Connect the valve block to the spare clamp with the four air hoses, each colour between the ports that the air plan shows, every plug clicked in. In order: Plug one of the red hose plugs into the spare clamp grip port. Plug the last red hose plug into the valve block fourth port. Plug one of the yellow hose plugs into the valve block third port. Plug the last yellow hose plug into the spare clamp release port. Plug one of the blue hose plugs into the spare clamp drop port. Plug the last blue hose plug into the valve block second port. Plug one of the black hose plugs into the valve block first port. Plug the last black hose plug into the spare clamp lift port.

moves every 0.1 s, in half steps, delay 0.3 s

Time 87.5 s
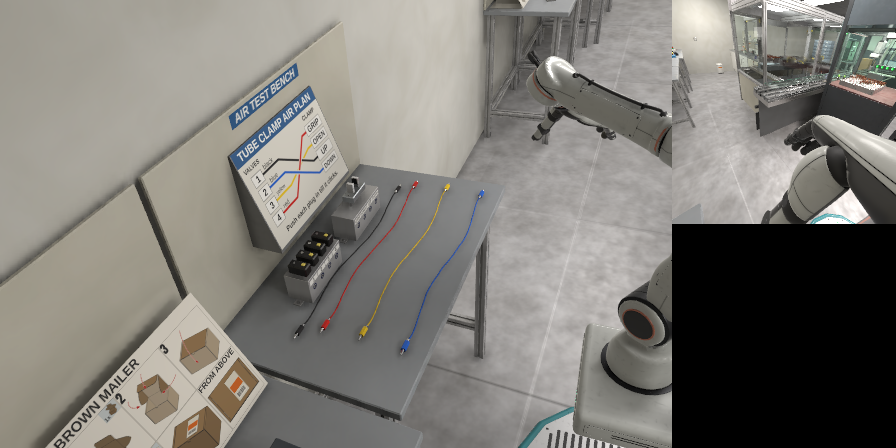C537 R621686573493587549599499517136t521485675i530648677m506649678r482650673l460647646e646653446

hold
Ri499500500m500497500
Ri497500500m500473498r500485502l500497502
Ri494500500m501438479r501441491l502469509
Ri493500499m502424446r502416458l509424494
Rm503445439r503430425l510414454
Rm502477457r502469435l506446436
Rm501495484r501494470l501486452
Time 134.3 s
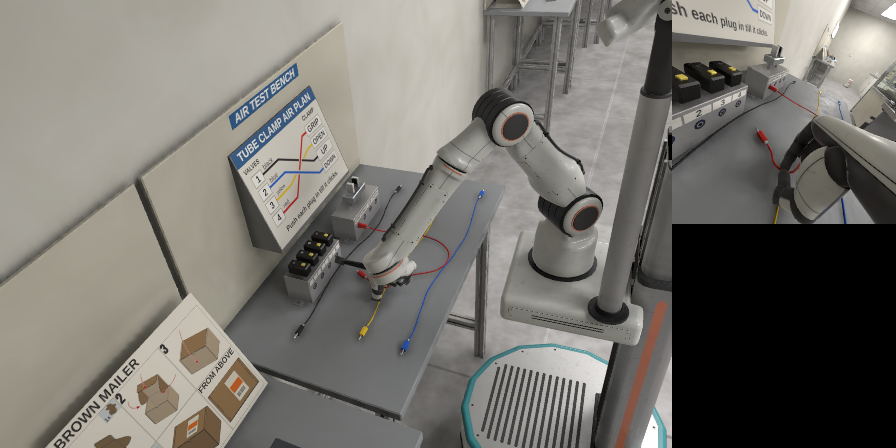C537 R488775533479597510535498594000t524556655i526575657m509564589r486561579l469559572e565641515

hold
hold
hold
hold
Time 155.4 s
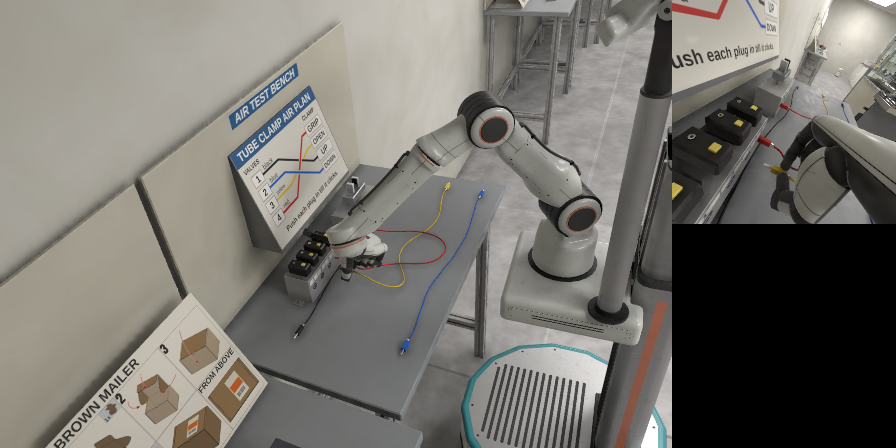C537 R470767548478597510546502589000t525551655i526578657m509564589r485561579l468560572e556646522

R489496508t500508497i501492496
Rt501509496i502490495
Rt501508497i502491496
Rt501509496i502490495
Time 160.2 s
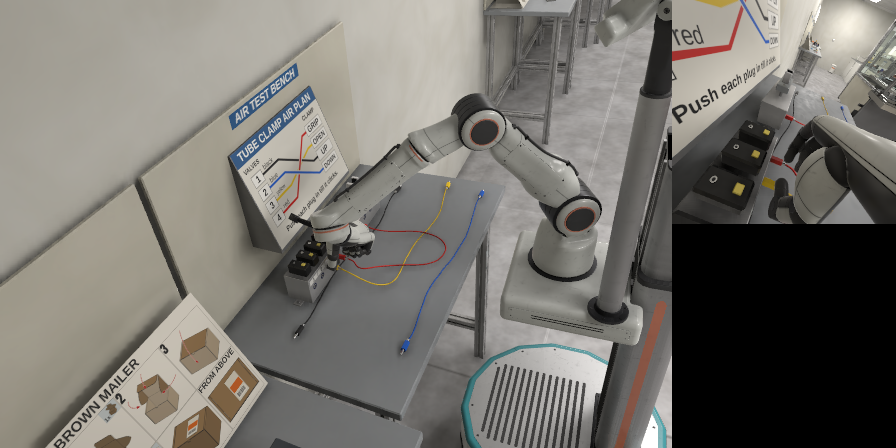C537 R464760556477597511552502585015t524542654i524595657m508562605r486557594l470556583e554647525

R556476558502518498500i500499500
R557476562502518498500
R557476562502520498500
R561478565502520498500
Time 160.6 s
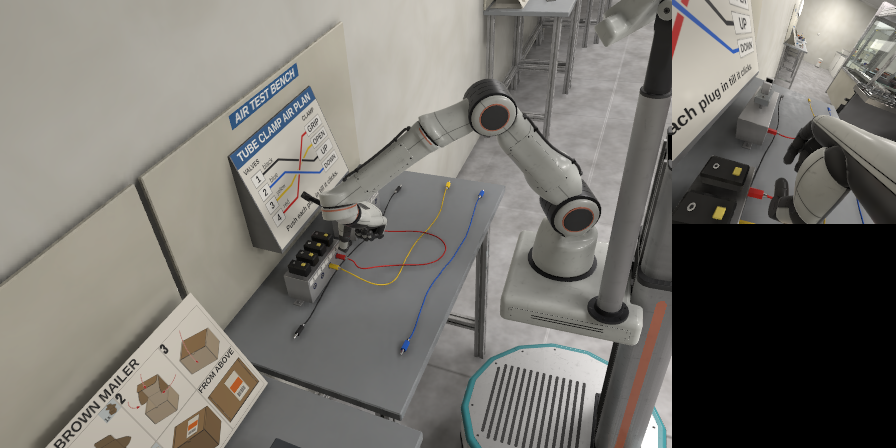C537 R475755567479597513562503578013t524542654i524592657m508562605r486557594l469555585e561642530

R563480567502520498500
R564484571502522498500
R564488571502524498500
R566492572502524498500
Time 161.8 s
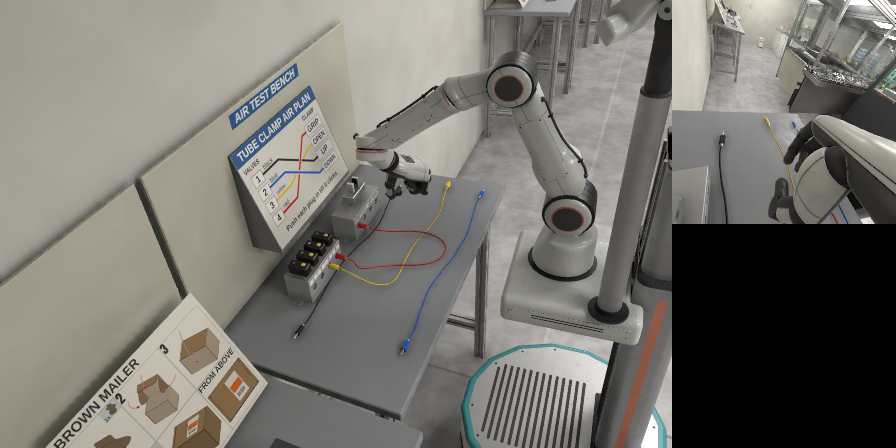C537 R518749613491597520592501540013t524542654i524592657m508562605r486557594l470555585e576635546

R569534574502526498500
R569536574502526498500
R567538574502524498500
R564542569502524498500
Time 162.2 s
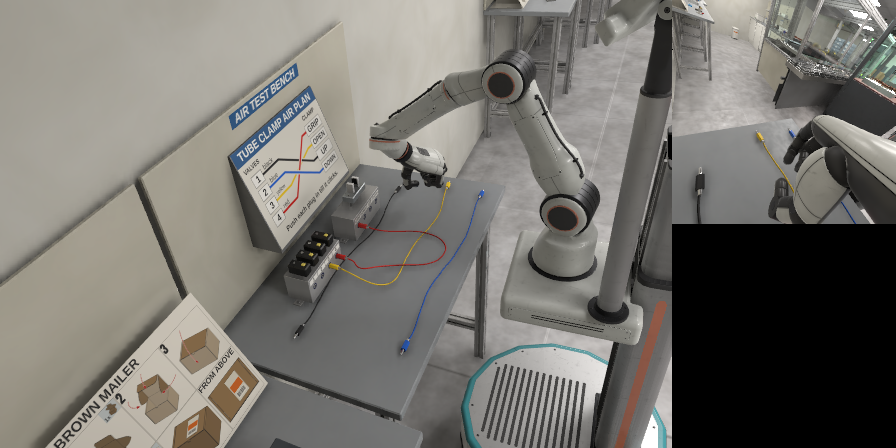C537 R533755630495598521597500522013t524542654i524592657m508562605r486557594l470555585e576638555

R554548560504526497500
R542552546504526497500
R522544523502520498500
R507530505502512498500
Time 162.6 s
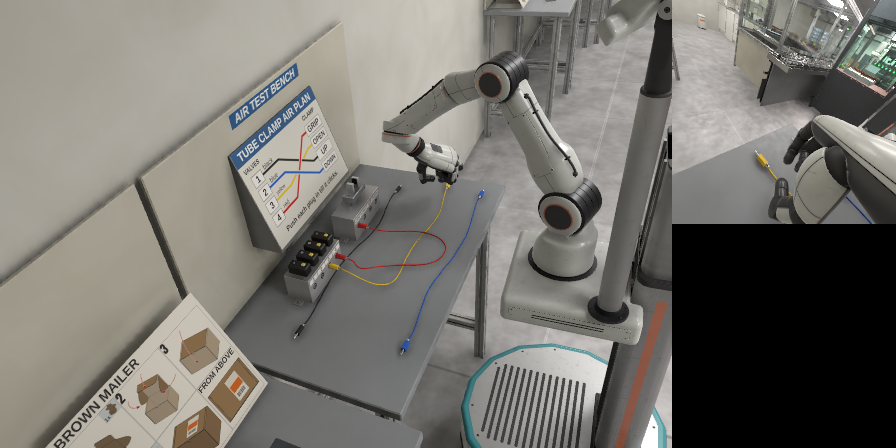C537 R548763646500598521600499503013t524542654i524592657m508562605r486557594l470555585e574643567

R500514498
hold
hold
hold
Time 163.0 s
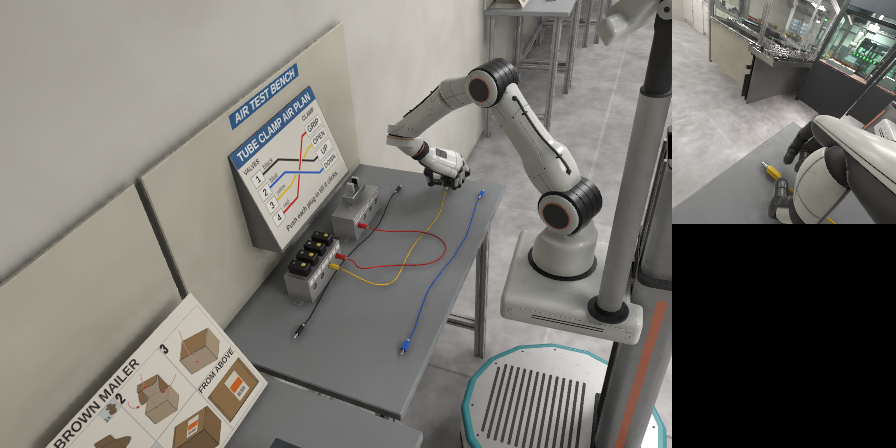C537 R554773652505598521599497488013t524542654i524592657m508562605r486557594l470555585e571650576

hold
hold
R499498496
hold
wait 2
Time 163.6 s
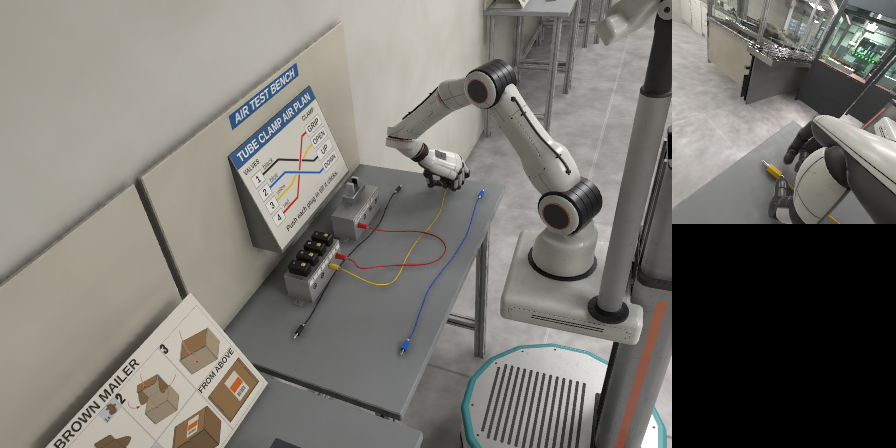C537 R554773652506597522599497488013t524542654i524592657m508562605r486557594l470555585e571651576

R505504503t501502500i501496500
R506510509500500502500i501497499r500500499l500500499
R506514509l500501500
R503516506t500501499i500497499
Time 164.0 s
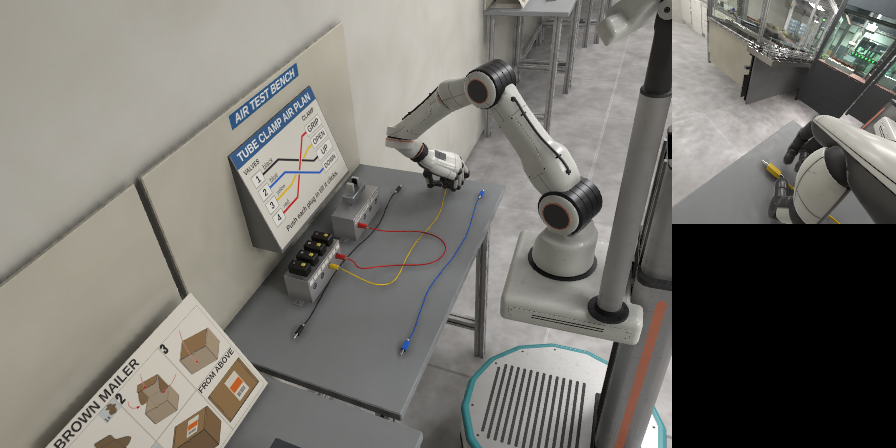C537 R554773652506597522599497488013t524542654i524592657m508562605r486557594l470555585e571651576

R502512502t500505498i500494498m500500496r500501496l500501497
R502508500t500499500i499500500m500500501r500500501l500499500
Rt500503499i500497499m500500499r500500499l501500499
Rt500498501i500502501m500500503r500500502l501500502
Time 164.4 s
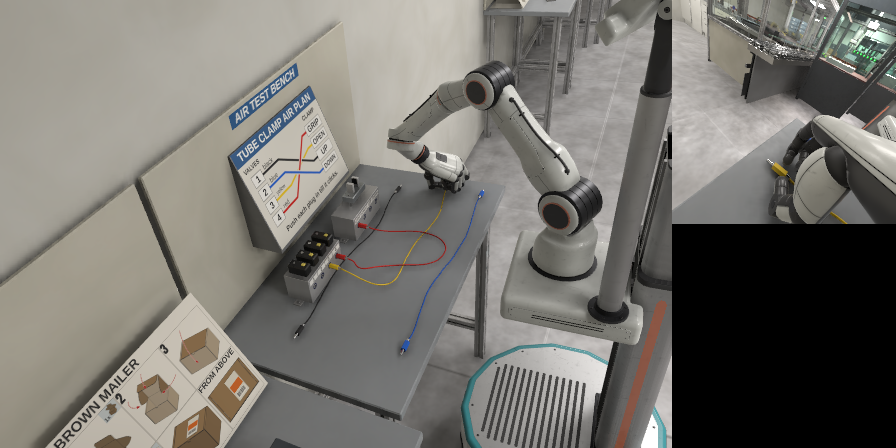C537 R554777654505597522599498488010t525544654i525589656m508562605r486557593l470556584e570652578

Rt500499501i500501501r500500501l500500501
hold
hold
R502502500
R502504500l501500500
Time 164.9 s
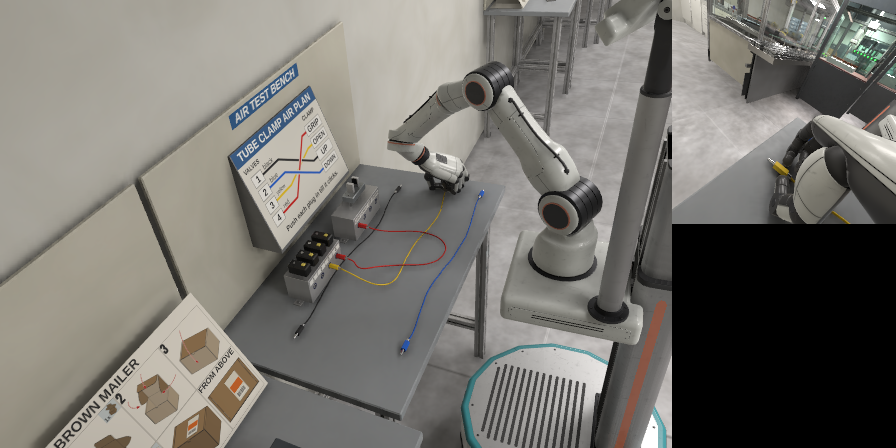C537 R554778654505597522599498488008t524545654i525588656m509561605r486557593l470556584e570653578

R502498498t500499501
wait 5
Rt500502501i500497500
Rt500505500i500495500
Ri500495500
R502500500i501495500
Rt500502500i501495500
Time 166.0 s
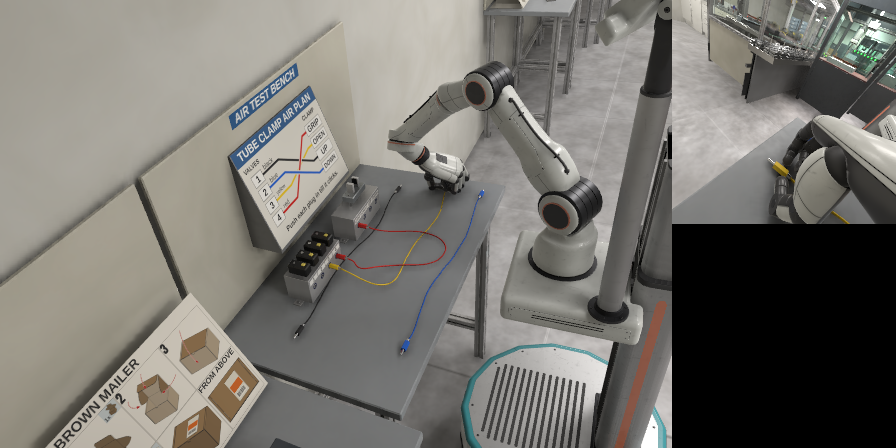C537 R554778654505597522599498488009t524545655i525588657m509561605r486557594l470556584e570653578

Rt500502500i501494499
Rt500499500i500499499
Rt500501499i500498498m500501498r500500499l500500499
Rt500502499i500497498m500500496r500500496l500500496
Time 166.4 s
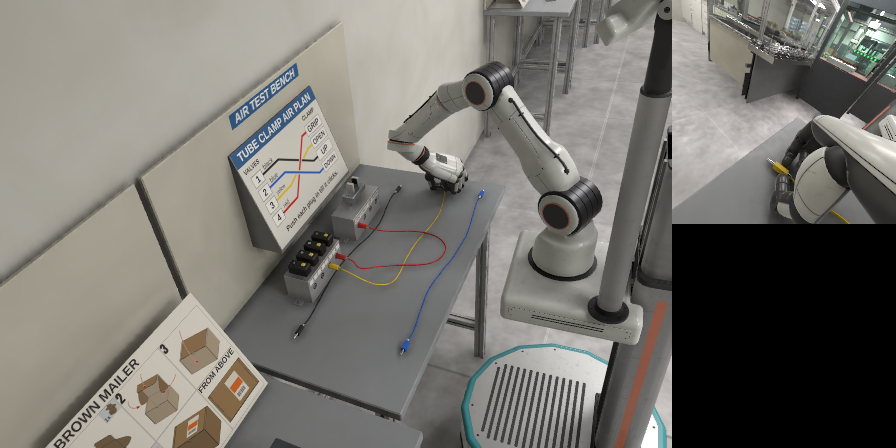C537 R554778654505597522599498488001t524549654i526583657m509561605r486557594l470556584e570653578

Rt500503499i500496499m500500495
Rm500500495r500500496l501501496
Rt500504499m500500496r500501496l501501497
Rt501504499m500500496l500501497
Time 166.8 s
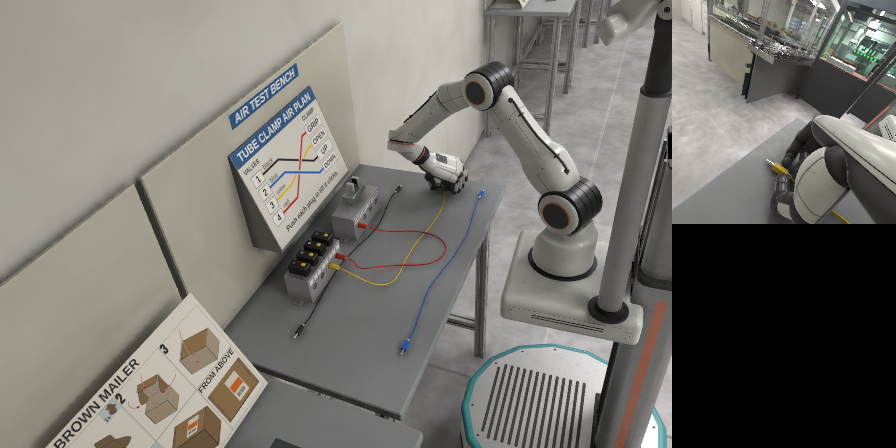C537 R554778654505597522599498488001t524549654i526581656m509562604r486557593l470556584e570653578

R502496498r500501497
R500486498m500500499r499501499
R500476498i501497499m500500501r499501500l501500501
R492462491500496500500t500503499i501496499m500500502r500500501
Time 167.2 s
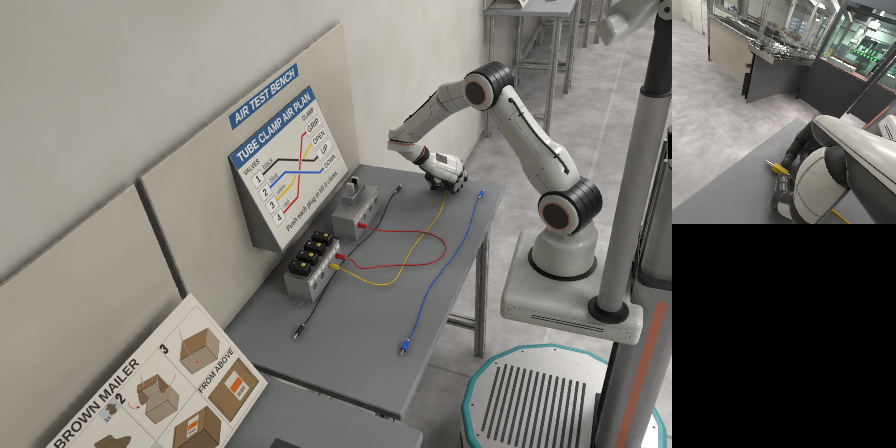C537 R554778654505597522599498488000t524550654i526580656m509562598r486557587l470557579e570653578

R484454478500490500500t500504498m500500501l501500500
R474456464500482502500t500505498i500495498m500501498r500501498l500501498
R464466453499476504500t500506498i500494498m500501497r500501497
R457474444499470504500t501507497i501494497m500501497l500501498
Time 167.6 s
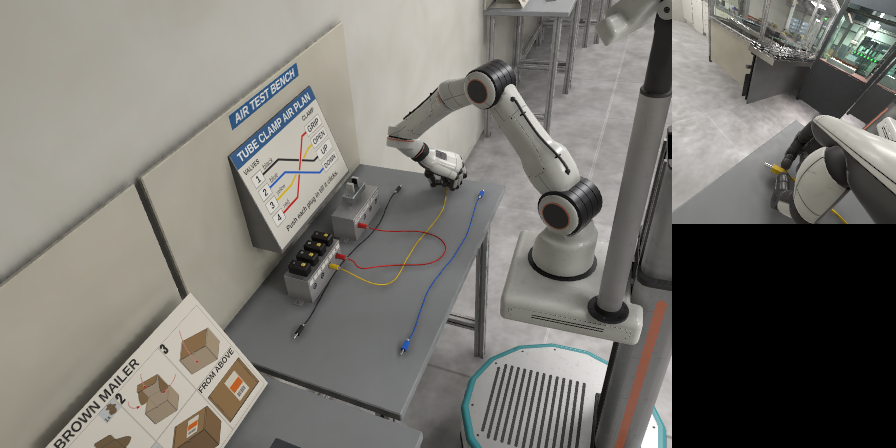C537 R554773653504597522599498489000t525551654i526579657m509562597r486558587l470557578e571651576

R452476439498468502500t501508497i501493497m500500498r500501498
R449478433499466504500t501509496i502492496
R446480430497464505500
R446484430497464505500t501510495i502491495m500500499l501500499
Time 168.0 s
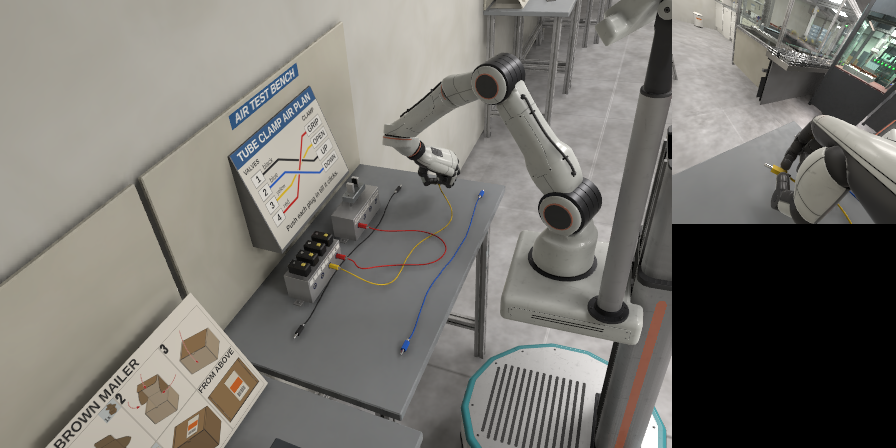C537 R547766645499598522600500504000t524551655i526579657m509563595r486559585l469558576e574643566

R444488430497462507500r499500499
R442492430497462507500
R442494430497462507500t501511495i501489495m500501498r499501498l500500499
R442498430497462507500
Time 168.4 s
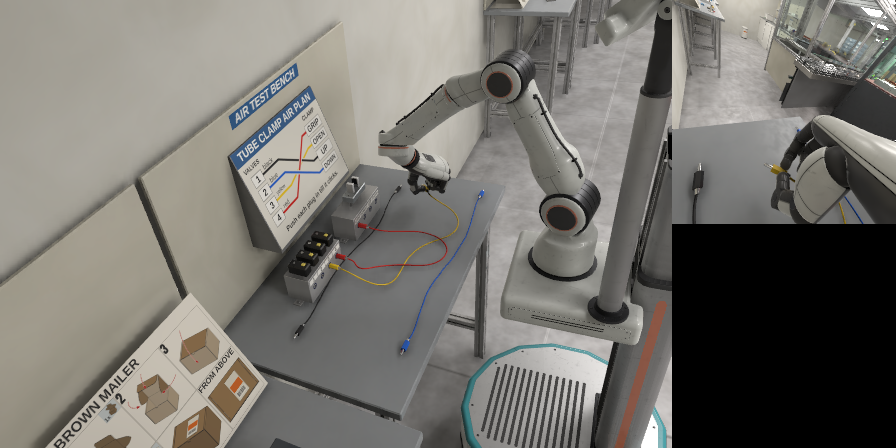C537 R533762629491598519594502534000t525552655i527579657m509563593r486560583l469558576e576637554

R444504432497462505500t501513494i502488494m500501498r500501498l500501498
R445506436497462505500
R444510442495462507500
R449516462495462507500m500500498r500501499
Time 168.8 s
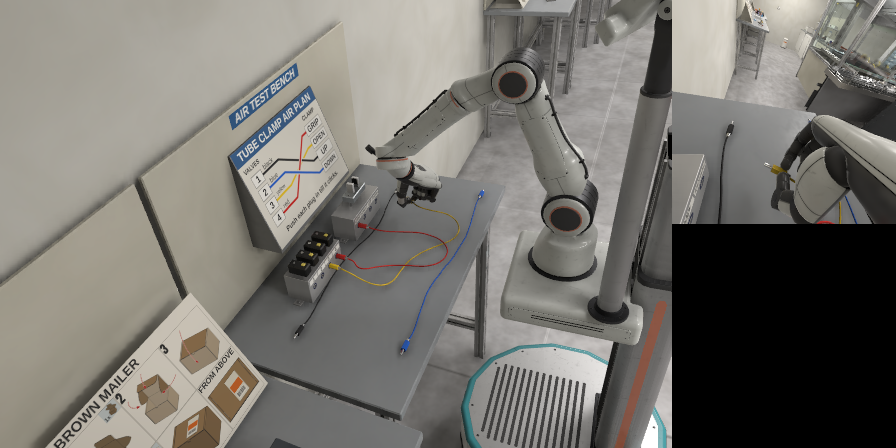C537 R519761613482597514580506559000t524552655i526578657m509563591r485560582l469558574e579634545

R456522481495464507500
R469522497497472507500
R483518507499482504500
R495508507498490502500
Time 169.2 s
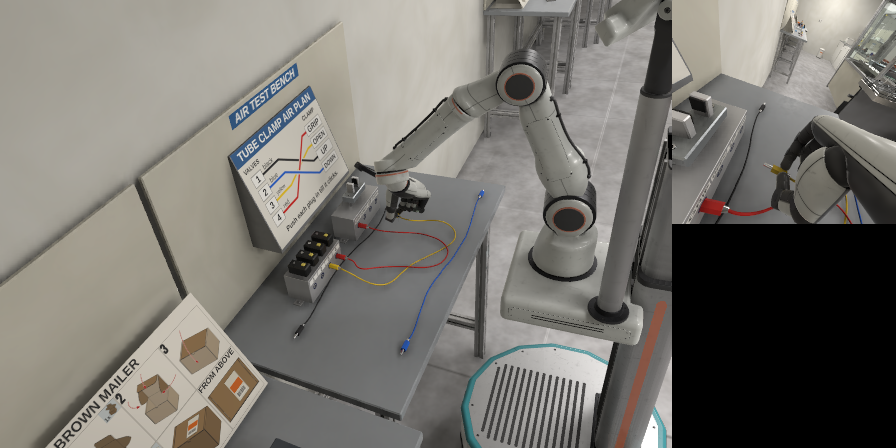C537 R507763601477597508563509577000t524552655i526578658m509564590r486560580l469559573e580633541

hold
R502498502t502511494i502490494r500500499l500500499
Rt501507496i501494496r500501499
Rt501506497i501495497
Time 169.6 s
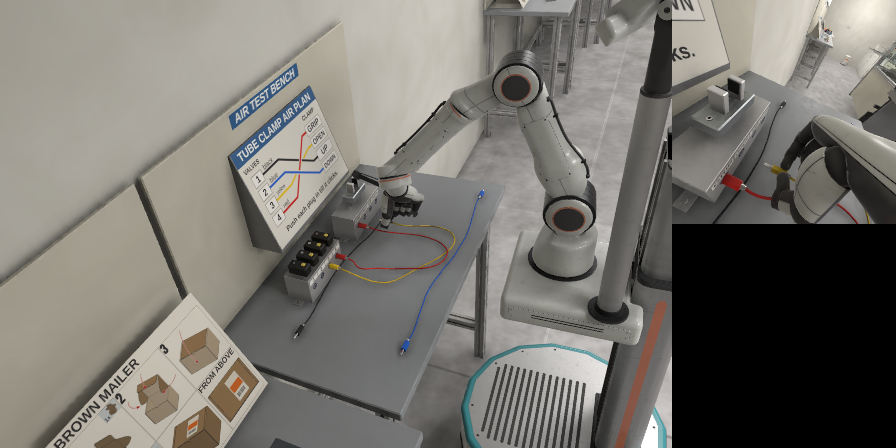C537 R501767600473596501546512588000t524552655i526578658m509564589r486561580l469559573e578634542

hold
R502498502
hold
R502500502
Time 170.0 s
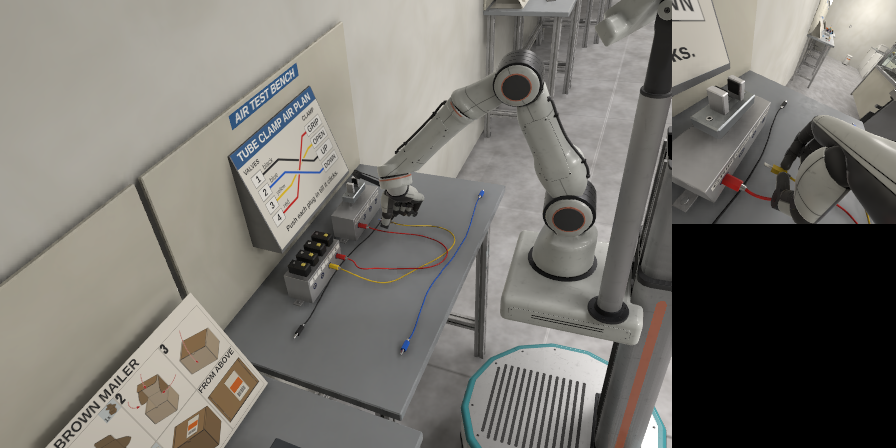C537 R501767600473596501546512588000t525552655i526579657m509564589r486562579l468559572e579634542

hold
hold
hold
R493498505500500502500
R481496509
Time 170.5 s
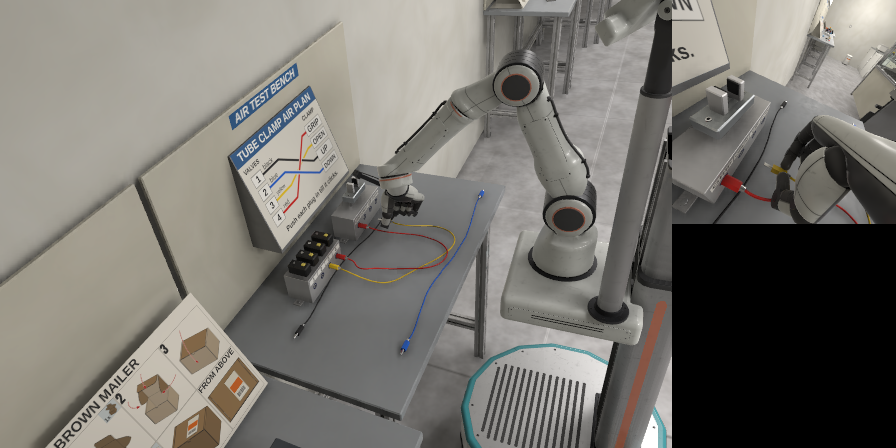C537 R501768601473596501546512588000t525552655i526579657m509564589r486562579l468559572e578634542

R470496513
R464498516
R464498518
R470498517t501508496i501493496
R480498511t501507497i501494497
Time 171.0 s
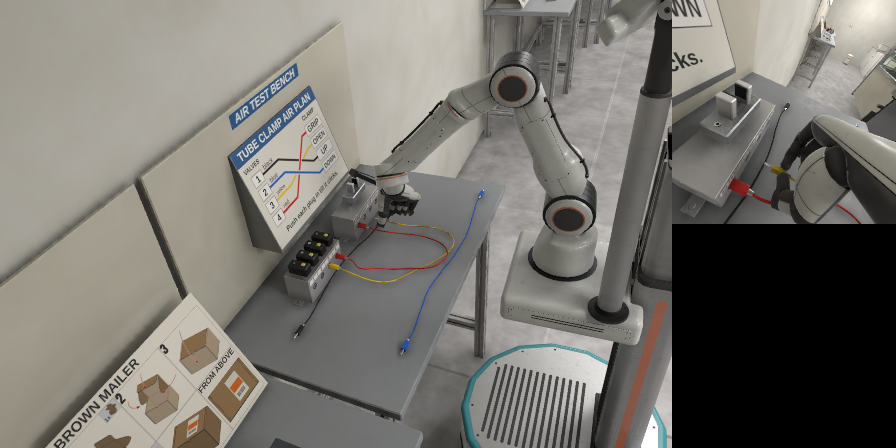C537 R497767603472596501546512588000t525552655i526579657m509564589r486562579l468559572e576635543

R489498506
hold
hold
Rt501509496i501492496
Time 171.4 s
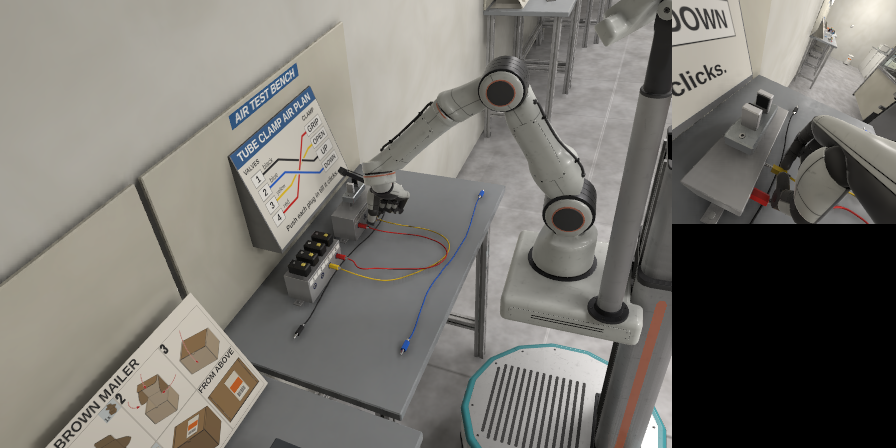C537 R490767606473596501546512588000t525552655i526579657m509564589r486562579l468559572e571637545

Rt502510495i502491495
Rt502513494i502488494m500500501r499499500l501500501
R492498503t503519490i504483490r500499501
R487498506500502502500t503522488i504480488
R483498509t504522488i505479487
R483498509500504500500r499501499
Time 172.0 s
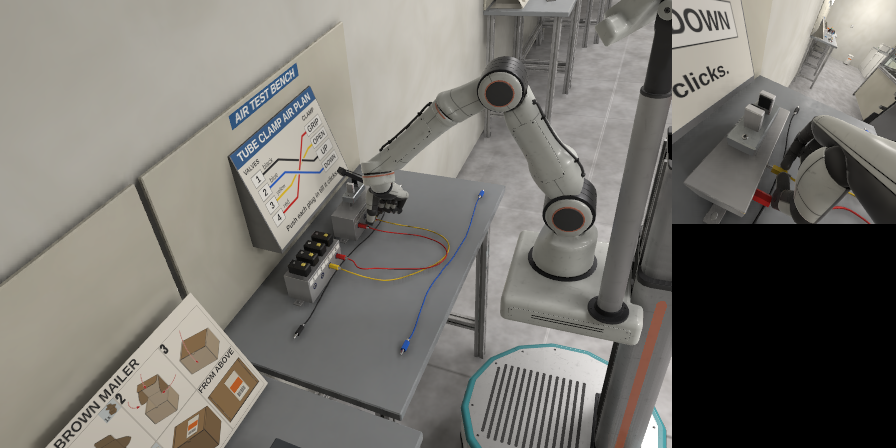C537 R490767606472596501546512588000t524552655i526579657m509564589r486561579l468559572e571638545

R481496509m500500499
R479496509
R479496509500500502500
R481496507
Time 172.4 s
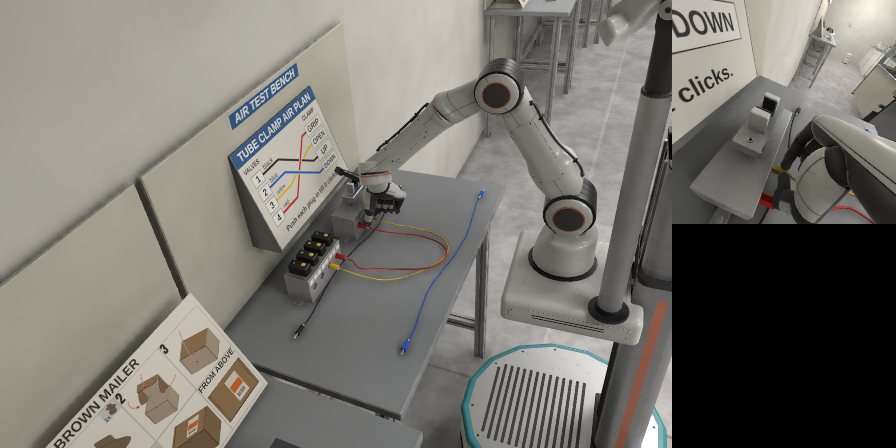C537 R488767607472596502548513587000t523553654i526579657m509564590r486561580l469559573e569639546

R487496506500500500500
hold
hold
R492496503t506520490i504480487r500500499l500500499
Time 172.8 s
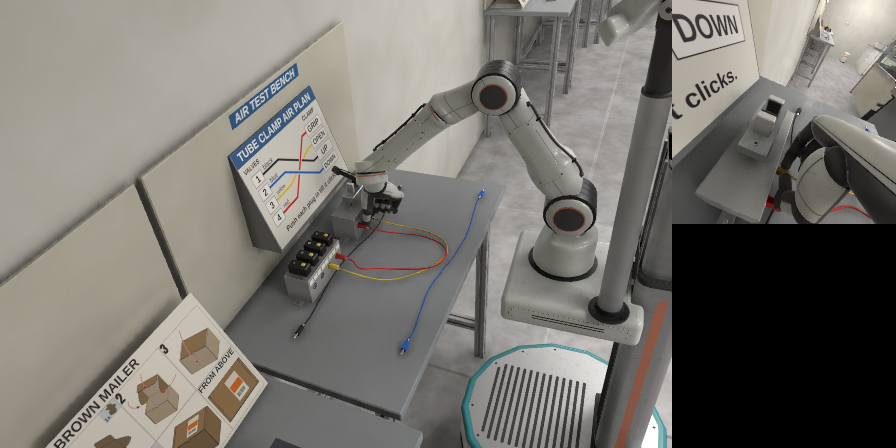C537 R486767608472596502549513586000t521553654i526579658m509564589r485561580l469559573e567640547

R498496500t506517492i504482489
R504496497t505515493i503484491
R507496495t505514493i503485491
Rt504513494i503486492
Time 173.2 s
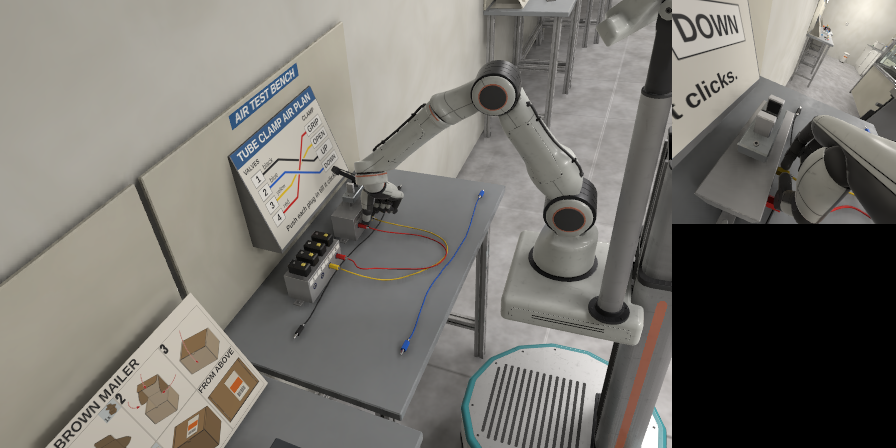C537 R486767608472596502549512586000t521553654i526579658m509564589r485561580l468559572e567640547

Rt503512494
Ri501487492
Ri502487493
Rt502509496i502490495
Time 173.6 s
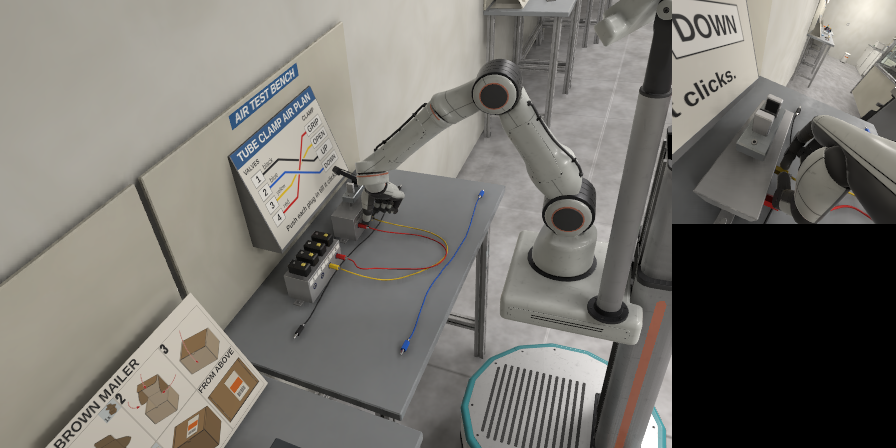C537 R487767607472596502549512586000t523553655i527579658m509564589r485561579l468559572e568639546

Rt501503499i501497499
R502498500t500499500i500501500
hold
Rt500498500i500502500
